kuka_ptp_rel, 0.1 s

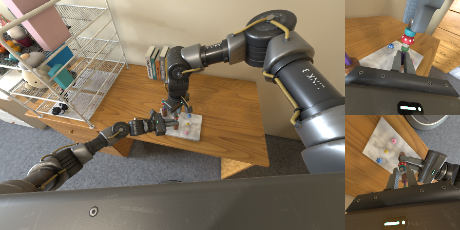R joints 94 4 -112 94 -68 2 139, 489 -46 913, 0 0 -100, -64 76 0, 21. L joints 28 23 -60 85 -25 7 -150, 488 -43 831, 25 -93 -25, -97 -26 0, 9. Torso joints 786. Camera 120 -4 1471, 54 -3 -84, -6 -100 0

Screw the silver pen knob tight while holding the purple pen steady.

R: PTP_REL {A1 0.53, A2 -0.40, A3 -1.46, A4 0.01, A5 1.47, A6 0.42, A7 -10.89}
R: GRIP(21.5)
L: PTP_REL {A1 -0.06, A2 -0.13, A3 -0.10, A4 -0.44, A5 0.10, A6 0.27, A7 -0.26}
L: GRIP(0.0)
SET_torso({t1 2.4})
